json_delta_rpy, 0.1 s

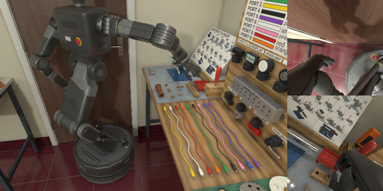R 350 -580 916, 12 3 -99, 70 -71 7, 3, tips 18 33 105, 19 59 107, 6 43 73, -10 40 65, -21 39 59. L -70 257 531, -11 -55 -83, 5 -84 54, 96, tips 15 12 123, 21 -106 124, 4 -106 125, -13 -107 122, -28 -104 102. Base. Camera -740 -973 1484, 68 50 -54, 59 -81 0

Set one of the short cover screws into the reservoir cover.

{"right": {"position": {"x": -9.4, "y": -11.3, "z": -6.3}, "rotation": {"roll": -1.0, "pitch": 0.4, "yaw": -0.1}, "grip": 0.06}}
